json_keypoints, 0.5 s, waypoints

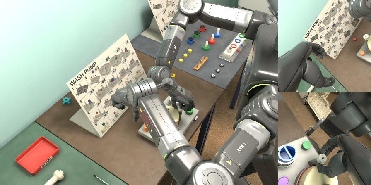R 279 3 950, 0 0 -100, -98 -22 0, 29, tips 15 24 124, 24 67 125, 7 69 125, -10 40 66, -21 39 60. L 421 251 1143, 1 0 -100, -77 64 0, 62, tips 15 -8 124, 24 -85 125, 7 -85 125, -10 -41 66, -22 -39 60. Base. Camera 170 861 1927, 23 -65 -72, -94 -34 1
{"right": {"points": [279.4, 2.5, 1069.7, 303.0, 8.1, 949.6, 254.8, -2.5, 949.8], "thumb": [14.8, 24.0, 124.0], "index": [24.0, 67.4, 125.3], "middle": [6.6, 69.3, 125.2], "ring": [-9.7, 40.3, 66.1], "little": [-21.4, 39.2, 59.7]}, "left": {"points": [420.7, 250.3, 1262.9, 389.9, 276.9, 1142.8, 452.8, 224.2, 1143.0], "thumb": [15.1, -8.0, 124.5], "index": [23.8, -85.4, 125.0], "middle": [6.7, -84.9, 124.9], "ring": [-10.1, -40.5, 66.2], "little": [-21.5, -39.1, 59.5]}, "base": [0.0, 0.0, 0.000]}

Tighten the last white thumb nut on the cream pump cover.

{"right": {"points": [279.1, 2.3, 1068.9, 297.1, 6.8, 948.8, 259.8, -1.8, 949.0], "thumb": [14.8, 28.5, 124.0], "index": [23.1, 64.2, 125.5], "middle": [6.5, 59.5, 125.2], "ring": [-9.8, 39.7, 65.4], "little": [-21.2, 39.2, 59.7]}, "left": {"points": [420.6, 250.7, 1262.8, 389.7, 277.3, 1142.7, 452.8, 224.4, 1142.9], "thumb": [15.2, -8.2, 124.4], "index": [23.7, -85.6, 125.0], "middle": [6.7, -85.1, 124.9], "ring": [-10.2, -40.5, 66.3], "little": [-21.3, -39.1, 59.5]}, "base": [0.1, 0.0, 0.000]}
